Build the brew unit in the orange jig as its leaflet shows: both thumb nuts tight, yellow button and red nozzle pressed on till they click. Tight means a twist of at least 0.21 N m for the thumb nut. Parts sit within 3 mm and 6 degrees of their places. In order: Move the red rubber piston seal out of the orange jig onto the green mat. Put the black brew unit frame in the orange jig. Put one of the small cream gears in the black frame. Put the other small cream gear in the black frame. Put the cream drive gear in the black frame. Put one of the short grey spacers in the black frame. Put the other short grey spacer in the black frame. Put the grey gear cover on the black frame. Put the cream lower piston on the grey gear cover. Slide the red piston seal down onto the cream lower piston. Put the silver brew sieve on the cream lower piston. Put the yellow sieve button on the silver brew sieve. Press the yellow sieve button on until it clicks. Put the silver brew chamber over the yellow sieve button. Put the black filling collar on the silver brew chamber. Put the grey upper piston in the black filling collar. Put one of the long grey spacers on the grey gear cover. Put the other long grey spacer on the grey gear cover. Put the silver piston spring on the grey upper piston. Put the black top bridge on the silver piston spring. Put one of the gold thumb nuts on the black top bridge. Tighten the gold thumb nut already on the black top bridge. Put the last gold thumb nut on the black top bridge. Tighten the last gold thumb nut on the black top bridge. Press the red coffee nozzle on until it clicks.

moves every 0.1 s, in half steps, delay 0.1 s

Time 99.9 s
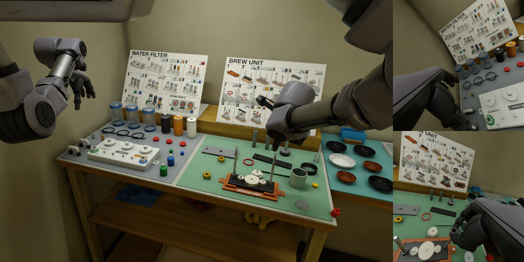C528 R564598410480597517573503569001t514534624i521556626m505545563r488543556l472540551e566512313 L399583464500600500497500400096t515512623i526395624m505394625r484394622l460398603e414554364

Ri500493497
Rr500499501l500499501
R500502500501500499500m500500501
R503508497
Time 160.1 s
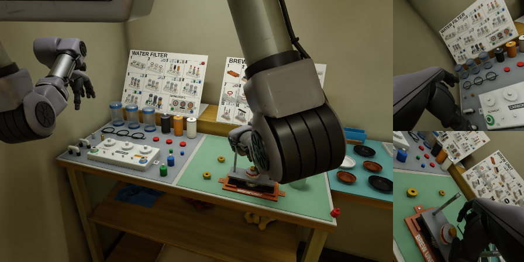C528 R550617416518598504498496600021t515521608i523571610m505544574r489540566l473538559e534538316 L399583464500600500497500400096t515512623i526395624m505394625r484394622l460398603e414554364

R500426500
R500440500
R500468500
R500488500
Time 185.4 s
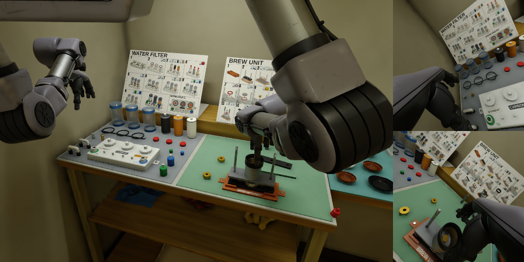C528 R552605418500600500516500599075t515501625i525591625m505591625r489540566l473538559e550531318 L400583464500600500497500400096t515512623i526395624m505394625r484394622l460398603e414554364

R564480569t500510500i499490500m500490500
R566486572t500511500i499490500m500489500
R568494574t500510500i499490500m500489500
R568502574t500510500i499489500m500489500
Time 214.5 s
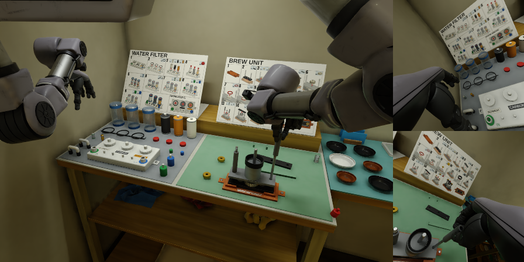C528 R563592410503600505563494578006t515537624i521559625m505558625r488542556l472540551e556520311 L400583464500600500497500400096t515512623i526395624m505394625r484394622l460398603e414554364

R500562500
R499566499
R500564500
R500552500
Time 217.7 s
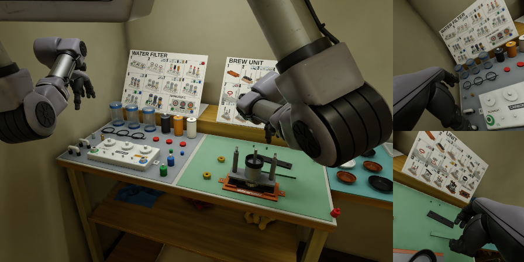C528 R563599428502600505563495578033t515523624i523571626m505571625r489540566l473538559e542541327 L400583464500600500497500400096t515512623i526395624m505394625r484394622l460398603e414554364

R500550535
R501530516
hold
hold
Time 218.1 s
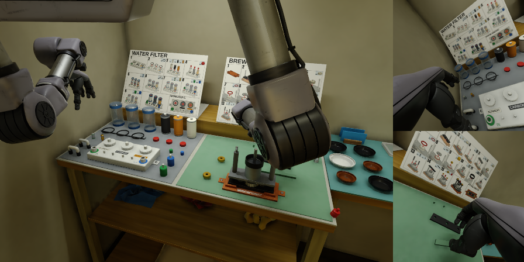C528 R563608435503600505563495578033t515523624i523571626m505571625r489540566l473538559e537546333 L399583464500600500497500400096t515512623i526395624m505394625r484394622l460398603e414554364

hold
B501500499
R500502500 B509497491
B523493477
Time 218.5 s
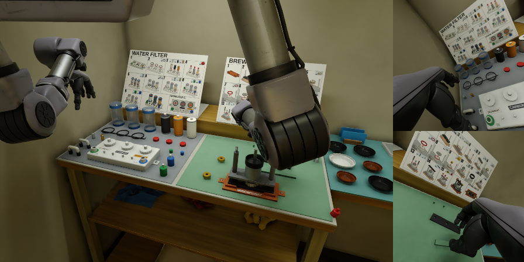C528 R564608434503600505564495577033t515523624i523571626m505571625r489540566l473538559e537546334 L401583465500600500496500400096t515512623i526395624m505394625r484394622l460398603e415554366

B533489467
B535489466
B525492476
B510497490
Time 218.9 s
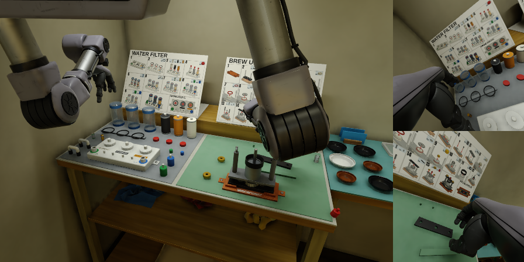C528 R577608438503600505570494571033t515523624i523571626m505571625r489540566l473538559e540546339 L417583484500600500487500401096t515512623i526395624m505394625r484394622l460398603e421554383

hold
hold
hold
R501498501
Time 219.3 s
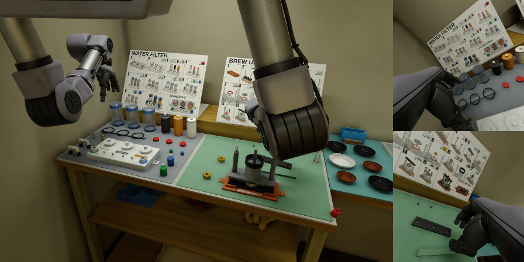C528 R576608437503600505570494571033t515523624i523571626m505571625r489540566l473538559e540546339 L417583484500600500487500401096t515512623i526395624m505394625r484394622l460398603e421554383

hold
hold
hold
R528508510500496500500
R559520519499490501500t500501500i500498500m500499500
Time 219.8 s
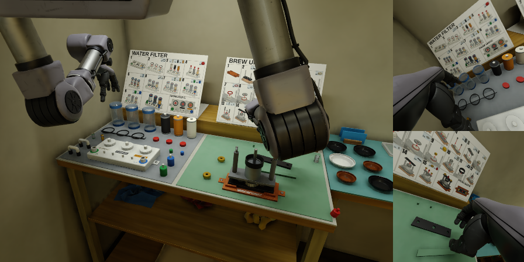C528 R577608438503600505570494571033t515523624i523571626m505571625r489540566l473538559e542545340 L417583483500600500487500401096t515512623i526395624m505394625r484394622l460398603e421554383

R585526528496486501500t500502500
R596530531496484501500t501509499i500495499m500496499r500500499l500500499
R602532531499484501500t500501500i500499500m500498500r500500501l500499500
R605532531499484501500t501505499i500496499m500497499r500500499l500500499
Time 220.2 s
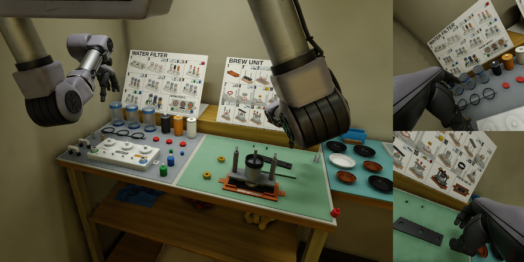C528 R596615444501600502562497578025t515528624i522567625m505568624r489540565l473538559e556543351 L417583484500600500487500401096t515512623i526395624m505394625r484394622l460398603e421554383

R605532531497482500500t500497501i500501501m500500501r500500501l500500501
R599532534497482500500i500501500
R582538527497486500500m500501501
R563538521499490499500
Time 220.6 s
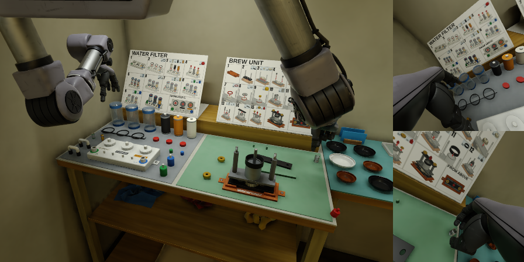C528 R618622450500600501551499586027t515526624i522568625m505568625r489540566l473538560e563541371 L417583484500600500487500401096t515512623i526395624m505394625r484394622l460398603e421554383

R534528510
hold
hold
hold
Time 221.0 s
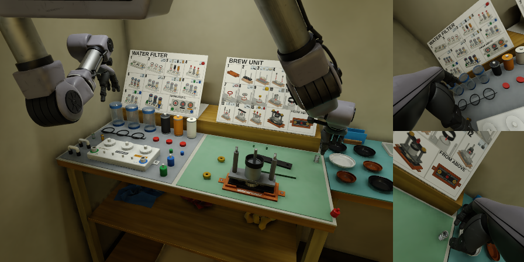C528 R624626452500600500548500587027t515526625i522568625m505568625r489540566l473538560e564540378 L417583484500600500487500401096t515512623i526395624m505394625r484394622l460398603e421554383

hold
hold
R488516505
R480530510
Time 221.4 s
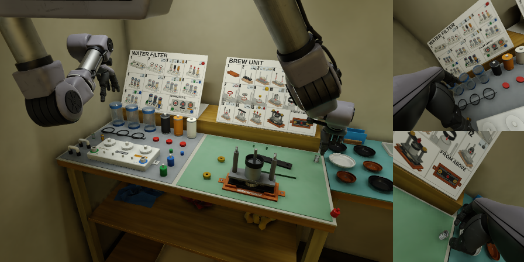C528 R624627452501600500549499587027t515526625i522568625m505568625r489540566l473538560e563541379 L417583484500600500487500401096t515512623i526395624m505394625r484394622l460398603e421554383

R484532509
R494528503
R500518500
R500510500
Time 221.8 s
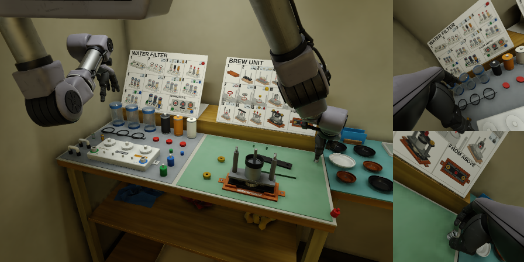C528 R621633454501600500549500587028t515526625i522568625m505568625r489540566l473538560e560541386 L417583484500600500487500401096t515512623i526395624m505394625r484394622l460398603e421554383

hold
hold
Rt500503500i500499500m500498500
Rt500506500i500496500m500495500
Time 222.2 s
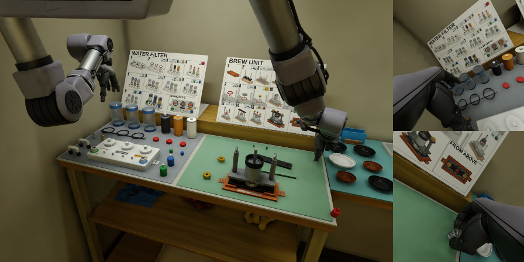C528 R621634454501600500549499587027t515526625i522568625m505568625r489540566l473538560e560541386 L417583484500600500487500401096t515512623i526395624m505394625r484394622l460398603e421554383

Rt500506500m500495500
Rt500505500i500496500m500495500
Rt500505500i500496500m500495500
Rt500505500i500496500m500495500
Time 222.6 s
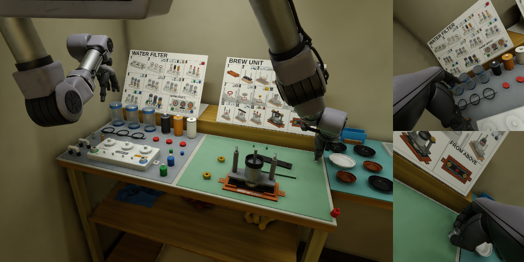C528 R621634454501600500549500587014t515533625i522563625m505561626r489540566l473538560e560541386 L417583484500600500487500401096t515512623i526395624m505394625r484394622l460398603e421554383

Rt500501500i500496500m500494500
Rt500504499i500499500m500498499
Rt501510497i500498499m500497498r500500498l500500498
Rt501516495i500496498m500495497r500500497
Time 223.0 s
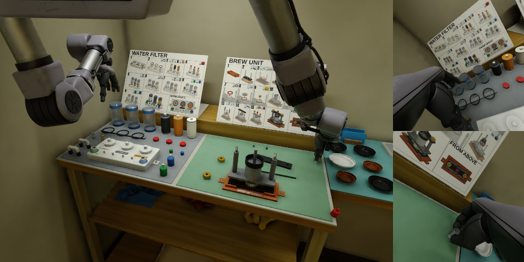C528 R621634454501600500549500587012t515534625i522561625m505559626r489540566l473538559e560541386 L417583484500600500487500401096t515512623i526395624m505394625r484394622l460398603e421554383

Rt501516495i500494498m500493497r500500497l500500497
Rt501515495i499493498m500492497r500500497
Rm500492496r500500497l500500498
Rr500500497l500500498
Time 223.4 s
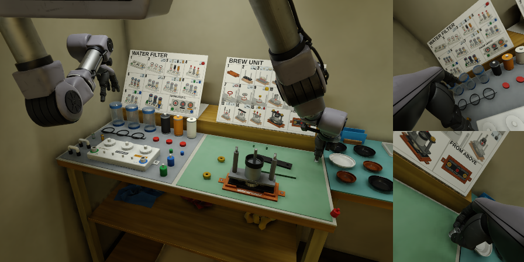C528 R621634454501600500549500587010t515535624i522561625m505560626r489540562l473538556e560541386 L417583484500600500487500401096t515512623i526395624m505394625r484394622l460398603e421554383

Rr500500497l500500498
R500496500
R500474500r500501497l500501498
R494452497
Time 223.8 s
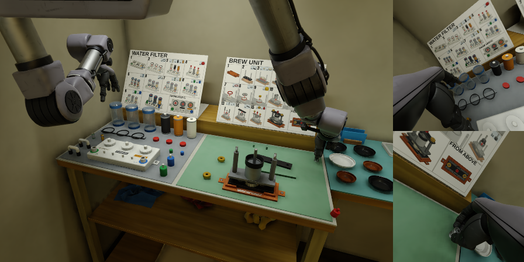C528 R621632454501600500549499587010t515535624i522561625m505559625r488541558l473538554e561541383 L417583484500600500487500401096t515512623i526395624m505394625r484394622l460398603e421554383

R468442480499494501500
R436446466500490500500r500501499l500501498
R415452456501488501500
R410456452501488501500
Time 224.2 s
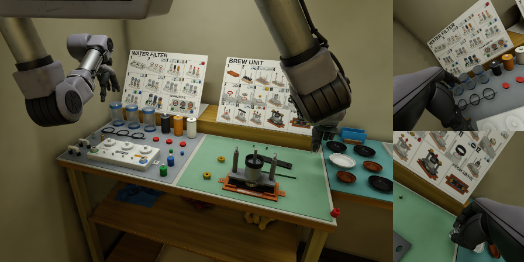C528 R609620447501600500544500590010t515535624i522561625m505559625r488542556l472539552e562541360 L417583483500600500487500401096t515512623i526395624m505394625r484394622l460398603e421554383

R410458452501488501500
R413460453500488503500
R413458453500486503500
R411458454499486501500
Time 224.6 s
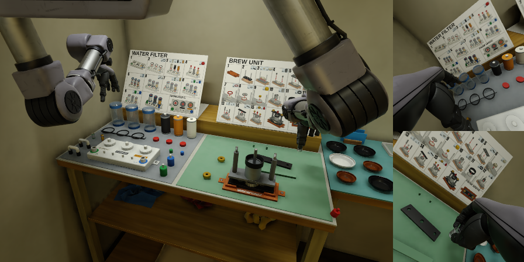C528 R590610437501600501535499594010t515535624i522561625m505559625r488542556l472539551e562535340 L417583484500600500487500401096t515512623i526395624m505394625r484394622l460398603e421554383

R411460451499488501500
R410458452500488503500
R411458451501486501500
R414460454500486500500
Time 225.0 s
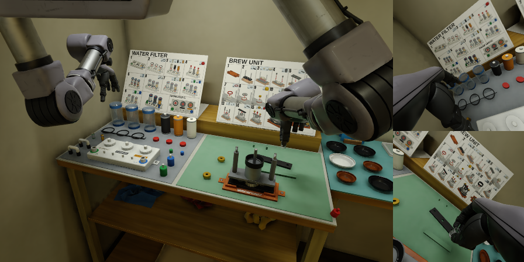C528 R571601427501600501526499596010t515535624i522561625m505559625r488542556l472539551e559528325 L417583484500600500487500401096t515512623i526395624m505394625r484394622l460398603e421554383

R411458454499488501500
R411460454500488503500
R425476460500488503500
R443494468499490501500
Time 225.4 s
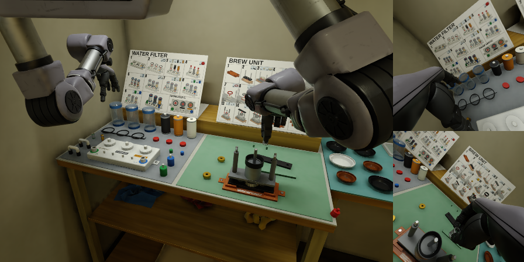C528 R553593417501600501518499598010t515535624i522561625m505559625r488542556l472539551e547526314 L417583483500600500487500401096t515512623i526395624m505394625r484394622l460398603e421554383

R468502483
R490502495
hold
hold
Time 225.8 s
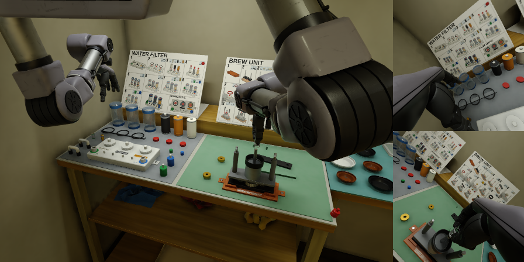C528 R549594415501600500516500599010t515535624i522561625m505559625r488542556l472539551e541527312 L417583484500600500487500401096t515512623i526395624m505394625r484394622l460398603e421554383

R501508499502500509500
R503514497505500514500
R504514499504500510500
R500514500
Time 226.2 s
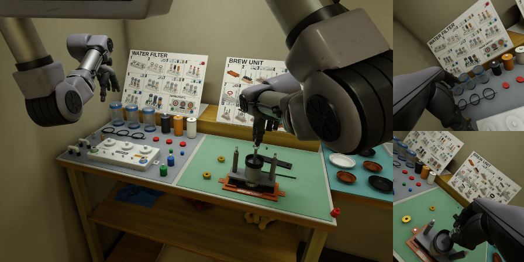C528 R549596415494600503516498599010t515535624i522561625m505559625r488542556l472539551e546524312 L417583484500600500487500401096t515512623i526395624m505394625r484394622l460398603e421554383

hold
R500504500
hold
hold
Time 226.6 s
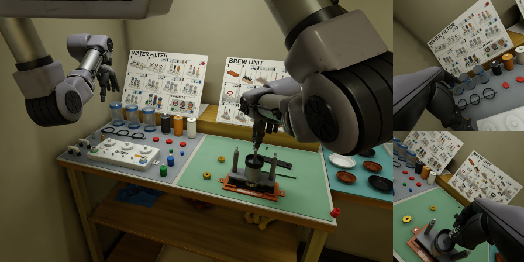C528 R549597415494600503516498599010t515535624i522561625m505559625r488542556l472539551e545525312 L417583484500600500487500401096t515512623i526395624m505394625r484394622l460398603e421554383

R500526500
R500552500
R497554500
R500540500
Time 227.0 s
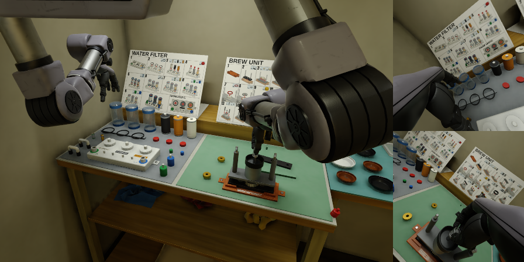C528 R549605415494600503516498599010t515535624i522561625m505559625r488542556l472539551e539530314 L417583484500600500487500401096t515512623i526395624m505394625r484394622l460398603e421554383

R501524499
R500512500t502511496i500494498m500495498r500501500l500501500
Rt501504499i500498499m500498499
Rt500499500i500501500m500501500r500499500l500499500
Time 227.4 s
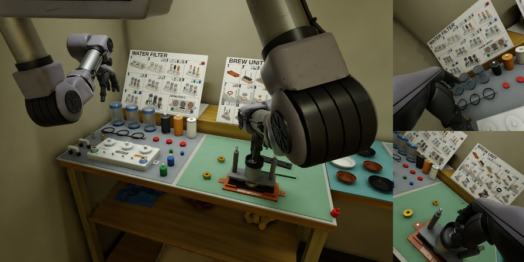C528 R549609415494600503516498599011t515535625i522561625m505559625r488543556l472540551e537532315 L417583484500600500487500401096t515512623i526395624m505394625r484394622l460398603e421554383

Rr500499500l500499500
Ri500501500m500501500
Rt500499500i500501500m500501500
Rt500497500i500503500m500503500
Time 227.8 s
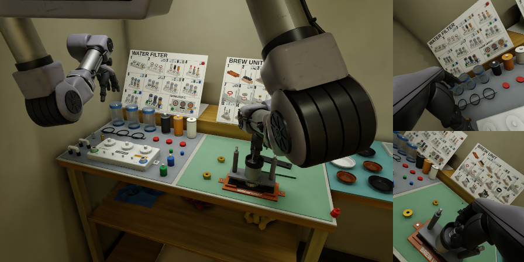C528 R549609415494600503516498599014t515533625i522563625m505561625r488542556l472539551e537532315 L417583484500600500487500401096t515512623i526395624m505394625r484394622l460398603e421554383

Rt500492500i501506500m500506500r500499503l500499502
Rr500499505l500499505
Rt500496500i500503500r500499505
Ri500500501r500499506l500499505
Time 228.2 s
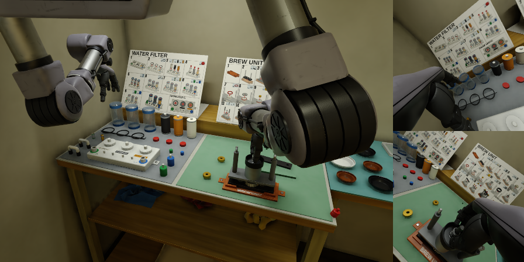C528 R549609415494600503516498599027t515526625i522569625m505567625r489541561l473538556e537532315 L417583484500600500487500401096t515512623i526395624m505394625r484394622l460398603e421554383

Ri500499500
Rr500500503
Rl500500501
Rr500500501
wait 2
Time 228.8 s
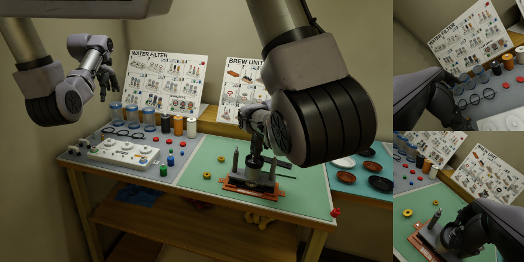C528 R549609415494600503516498599027t515526625i522568625m505567626r489540566l473537559e537532315 L417583484500600500487500401096t515512623i526395624m505394625r484394622l460398603e421554383

R500480500
R500458500
R500442500
R500440500
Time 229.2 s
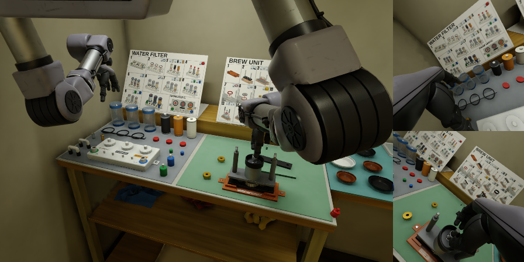C528 R549601415494600503516498599027t515526625i522568625m505567626r489540566l473537559e542527313 L417583484500600500487500401096t515512623i526395624m505394625r484394622l460398603e421554383

R500462500
hold
hold
hold
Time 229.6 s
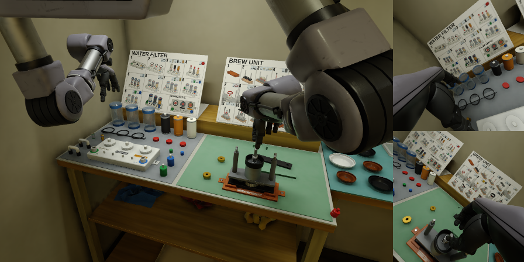C528 R549596415494600503516498599027t515526625i522568625m505567626r489540566l473537559e546525312 L417583484500600500487500401096t515512623i526395624m505394625r484394622l460398603e421554383

hold
Rt500496501i501506502m500497498
Rt500485502i502518503m500484486
Rt500472500i503526501m500477468
Rt500469497i503528497m500483459
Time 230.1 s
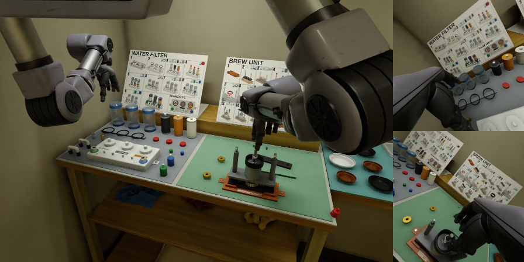C528 R549596415494600503516498599049t515505626i524591628m505546600r489540566l473537559e546525312 L417583484500600500487500401096t515512623i526395624m505394625r484394622l460398603e421554383

Rt500477497i502519497m500494467
Rm500500484
Rt500496499m500500494
hold
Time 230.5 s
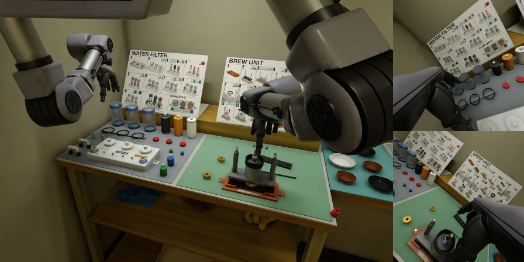C528 R549596415494600503516498599071t515488623i526605625m505544575r489540566l473537559e546525312 L417583484500600500487500401096t515512623i526395624m505394625r484394622l460398603e421554383

hold
Rm500500499
Rt500504501i500497501
R514498515499504499500t500510502i499493501
R531498537499510496500t500512502i499491501
R546518553497516494500t500512499i499490500
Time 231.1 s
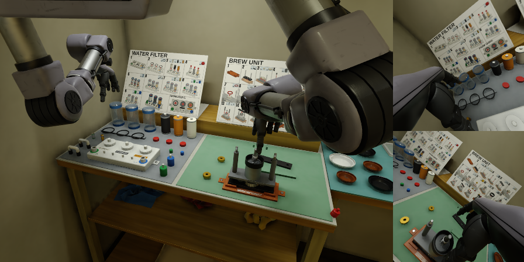C528 R552596419495600502519499598059t515497625i525597626m505544574r489540566l473537559e547527315 L417583483500600500487500401096t515512623i526395624m505394625r484394622l460398603e421554383

R554546562496518493500t500511494i499490497
R557560567498520491500t500510491i499490493
R558564569498520491500t500509488i499491489
R558566569498520491500t500509489i499491487
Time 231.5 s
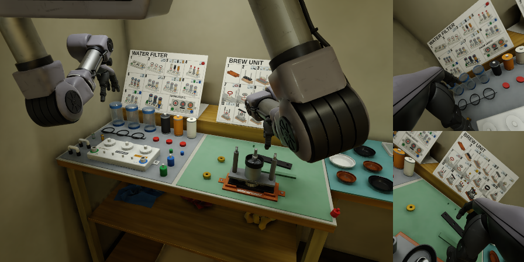C528 R565608433500600500533500594037t515512615i524583618m505544574r489540566l473537559e543541331 L417583484500600500487500401096t515512623i526395624m505394625r484394622l460398603e421554383

R559566570496520490500t500503493i500496493
R557568567496520490500t500503497i500496496
R555570566499518490500t500501500i500499500
R542576551499514493500t500499500i500501500
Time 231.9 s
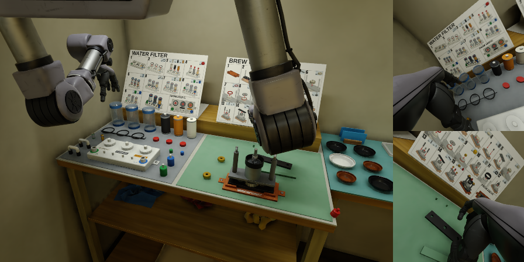C528 R578623447506600497546499589028t515517609i524576610m505544574r489540566l473537559e539551353 L417583484500600500487500401096t515512623i526395624m505394625r484394622l460398603e421554383

R524578529499510496500t500502500i500498499
R509558510t500505499i500498499
Rt501508499i500495499m500500497r500500498l500501498
R500504500500500497500t501500500i500499500m500499500r500500501l500500501
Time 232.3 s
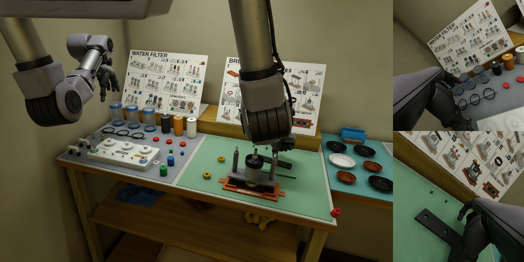C528 R581634451507600496550499586023t516521608i523574610m505544573r489540565l473538559e536553364 L417583484500600500487500401096t515512623i526395624m505394625r484394622l460398603e421554383

Rt500497500m500500501r500500501l500500501
hold
hold
R491518502
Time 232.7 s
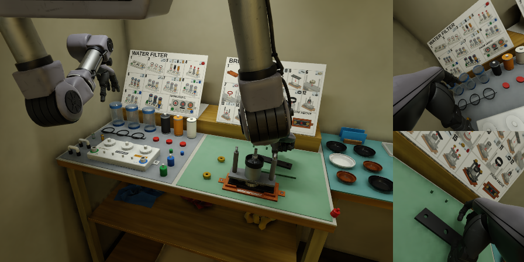C528 R581635452508600496550499586026t516518608i523574610m505544574r489540566l473538559e536553364 L417583484500600500487500401096t515512623i526395624m505394625r484394622l460398603e421554383

R483534508
R484536506
R494532503
R500520500
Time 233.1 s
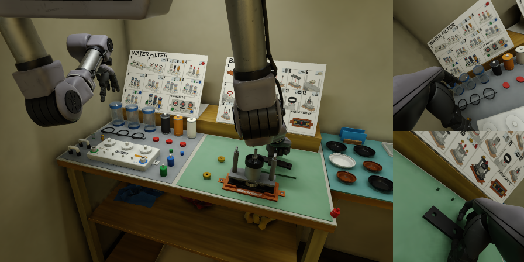C528 R578642453508600496550499586026t516518608i523574610m505544574r489540566l473538559e533554369 L417583484500600500487500401096t515512623i526395624m505394625r484394622l460398603e421554383

R500508500
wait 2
Rt500503501i500499501
Rt500506500i500496500
Ri500495500
